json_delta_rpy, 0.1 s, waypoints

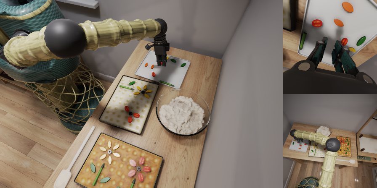R 775 31 78, 15 0 -99, 2 100 0, 25. Camera 836 -698 802, -15 54 -83, 98 22 -4

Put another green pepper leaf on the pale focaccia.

{"arm": {"position": {"x": 55.8, "y": 59.9, "z": -9.9}, "rotation": {"roll": 0.1, "pitch": 2.1, "yaw": -16.7}}}
